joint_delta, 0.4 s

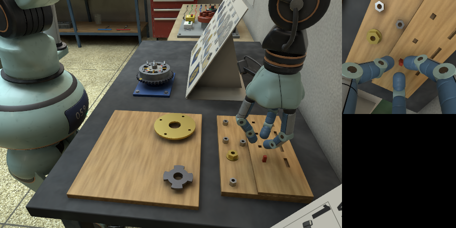R joints 21 47 65 3 62 -24, 574 -228 935, -2 1 -100, 100 2 -2, 16, tips 0 -16 147, 14 8 147, -14 8 146. Torso joints 282. Base. Camera 443 -610 1246, -11 82 -57, 99 11 -3

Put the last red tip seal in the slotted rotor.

R505540455497502512501t500500500i500500500m500500500 B500500500
